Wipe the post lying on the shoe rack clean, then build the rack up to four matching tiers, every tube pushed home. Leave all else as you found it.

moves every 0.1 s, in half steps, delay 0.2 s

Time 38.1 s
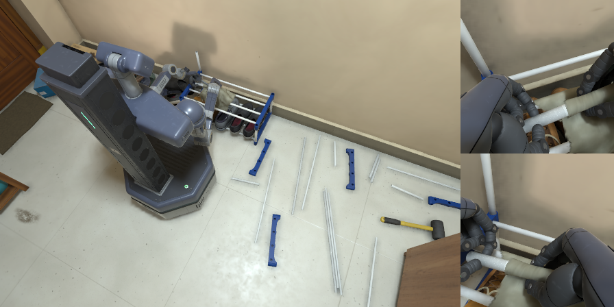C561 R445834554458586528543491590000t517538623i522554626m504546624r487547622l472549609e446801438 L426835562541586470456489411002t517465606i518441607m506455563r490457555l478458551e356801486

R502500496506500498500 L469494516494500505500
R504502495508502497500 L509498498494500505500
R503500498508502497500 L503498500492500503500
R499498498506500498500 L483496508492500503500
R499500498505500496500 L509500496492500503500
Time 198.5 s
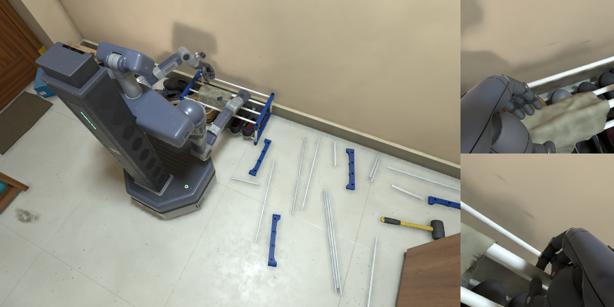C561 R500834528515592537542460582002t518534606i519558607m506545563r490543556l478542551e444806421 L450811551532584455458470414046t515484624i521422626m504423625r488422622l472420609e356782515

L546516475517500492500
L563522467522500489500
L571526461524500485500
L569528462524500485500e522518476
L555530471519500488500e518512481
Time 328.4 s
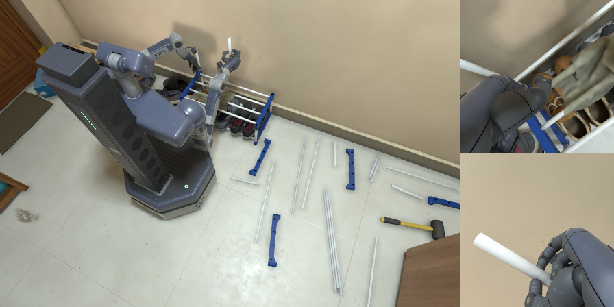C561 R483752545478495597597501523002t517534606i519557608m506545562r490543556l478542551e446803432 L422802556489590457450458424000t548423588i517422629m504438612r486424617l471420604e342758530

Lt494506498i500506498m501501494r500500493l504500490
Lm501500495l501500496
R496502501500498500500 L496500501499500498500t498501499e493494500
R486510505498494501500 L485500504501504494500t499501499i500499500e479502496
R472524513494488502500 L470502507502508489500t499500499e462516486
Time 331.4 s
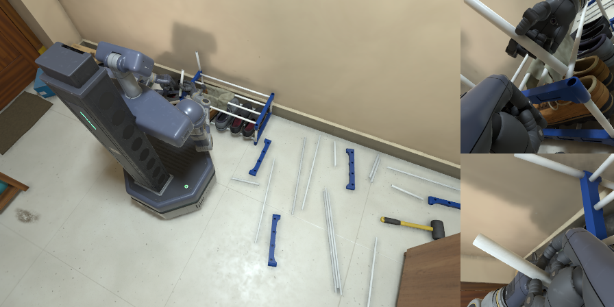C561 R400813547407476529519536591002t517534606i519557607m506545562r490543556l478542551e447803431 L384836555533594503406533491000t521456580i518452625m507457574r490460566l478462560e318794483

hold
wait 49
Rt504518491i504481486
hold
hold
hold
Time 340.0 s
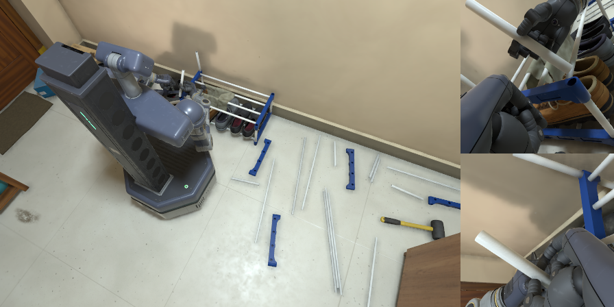C561 R400813547407476529519536591003t518533606i519557607m506545562r490543556l478542551e447803431 L384836555533594503406533491000t521456580i518452625m507457574r490460566l478462560e318794483

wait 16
Ri504482490
hold
hold
hold
hold
hold
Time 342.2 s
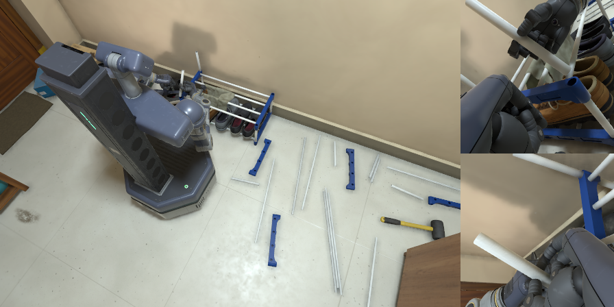C561 R400813547407476529519536591003t518534606i518557607m506545562r490543556l478542551e447803431 L384836555533594503406533491000t521456580i518452625m507457574r490460566l478462560e318794483

hold
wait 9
R500506500
R498514501
R497516502
R497514502
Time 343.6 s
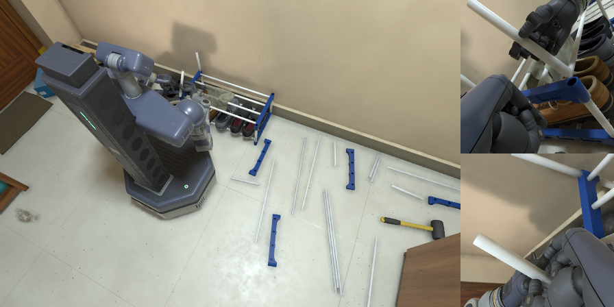C561 R400814547407476529519536591002t517534606i518557608m506545562r490543556l478542551e447803431 L384836555533594503406533491000t521456580i518452625m507457574r490460566l478462560e318794483

R498510501
R500508500
hold
hold
R503500500
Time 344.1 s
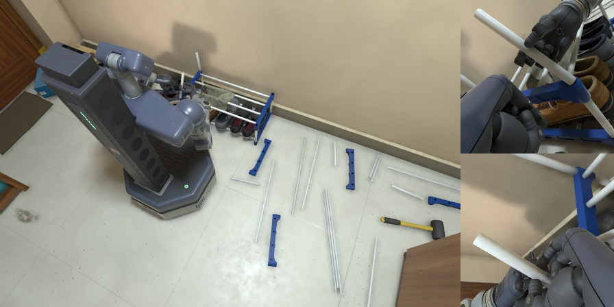C561 R400818547407476529519536591002t517534606i518557608m506545562r490543556l478542551e446803433 L384836555533594503406533491000t521456580i518452625m507457574r490460566l478462560e318794483

R504500502
R505500504
R502500503502500499500
R496496495511500492500
R489494486521500481500
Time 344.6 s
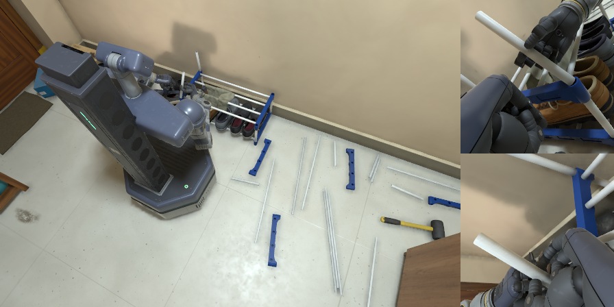C561 R400818548407476529519536591002t518534606i518557608m506545562r490543556l478542551e446803434 L384836555533594503406533491000t521456580i518452625m507457574r490460566l478462560e318794483

R484494479527500477500
R483494478527500477500
R483494478529502478500
R481494479527500479500
R488496484518500487500
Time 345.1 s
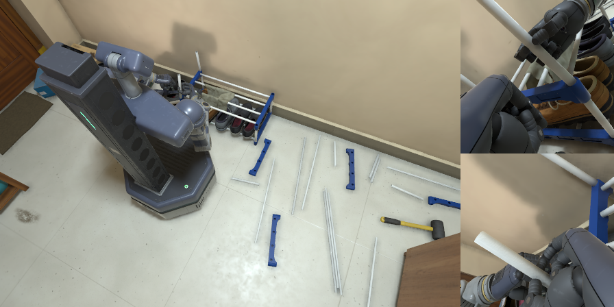C561 R397817543404488525523512596002t518534606i518557608m506545562r490543556l478542551e445803431 L384836555533594503406533491000t521456580i518452625m507457574r490460566l478462560e318794483

R494498492
R499502498502500499500
hold
R500502497
hold
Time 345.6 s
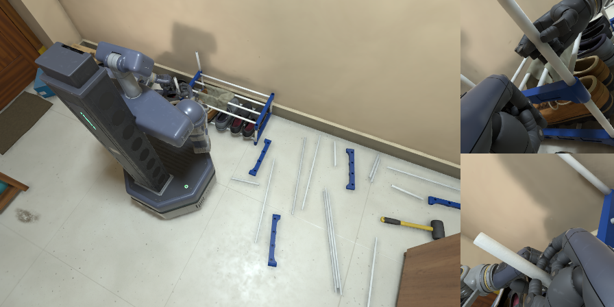C561 R394817541403493524524500597002t518534606i518557608m506545562r490543556l478542551e444804429 L384836555533594503406533491000t521456580i518452625m507457574r490460566l478462560e318794483

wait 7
R500500500 L504484499500500497500
L510466497
L518442494498500494500
L524422492497500490500
L525410486497502490500e487490510
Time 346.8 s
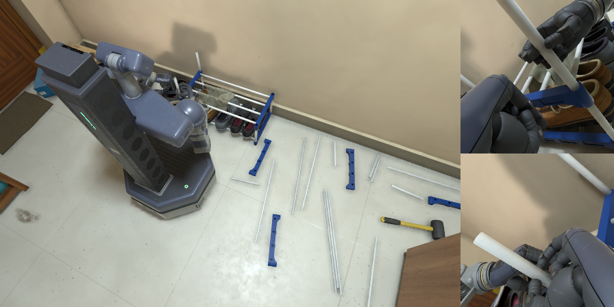C561 R394817541403493524524500597002t518534606i518557608m506545562r490543556l478542551e444804429 L385833555534594503407534491000t521456580i518452625m507457574r490460566l478462560e318794483

L522404483497502492500e484486512
L517402480497500492500e484488509
L514402472497500492500e485488506
L507404467495500494500e484488505
L504408462496498495500e484488502
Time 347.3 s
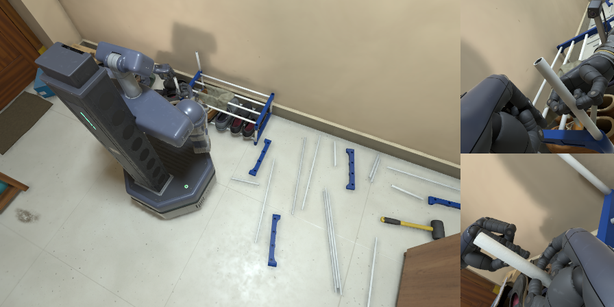C561 R394817541403493524524500597002t518534606i518557608m506545562r490543556l478542551e444804429 L391808551542591500410542490000t521456580i518452625m507457574r490460566l478462560e315791485

L504420462498496497500e484490499
L505438464497496500500e487490500
L512470473
L518498484497498500500
L518512494
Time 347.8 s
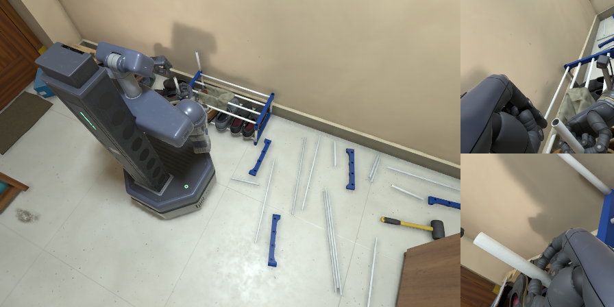C561 R394817541403493524524500597002t518534606i518557608m506545562r490543556l478542551e444804429 L393785542545589498411544487000t521456580i518452625m507457574r490460566l478462560e310788485

L514514499
L508510501
hold
hold
hold
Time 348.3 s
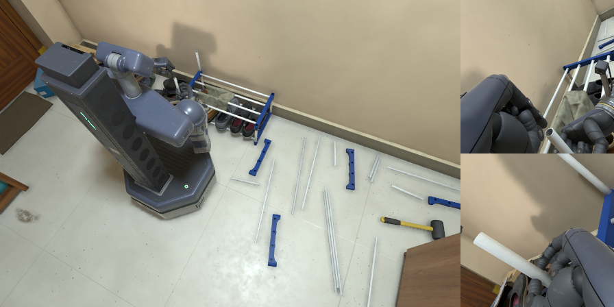C561 R394817541403493524524500597002t518534606i518557608m506545562r490543556l478542551e444804429 L396787540545589498411544485000t521456580i518452625m507457574r490460566l478462560e312789485

hold
L501506502
L502514506
L501516504
L500516503
L498512501
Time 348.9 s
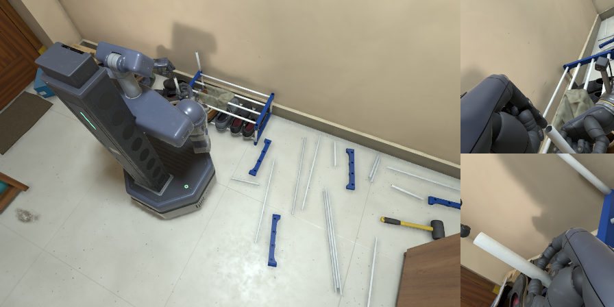C561 R394817541403493524524500597002t518534606i518557608m506545562r490543556l478542551e444804429 L397789541545589498411544485000t521456580i518452625m507457574r490460566l478462560e313790484

L500508500
L500504497
hold
hold
L500502500
